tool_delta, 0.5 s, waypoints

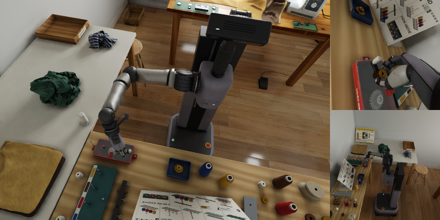R -156 895 352, 0 100 1, 44 0 -90, 21, tips 12 23 104, 20 56 105, 5 57 104, -8 34 51. Base. Camera 1728, 5 83 55, 100 -6 0

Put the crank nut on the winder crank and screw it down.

R501501499499500565480t502522492i499491497m499490497r500500500 B500500500
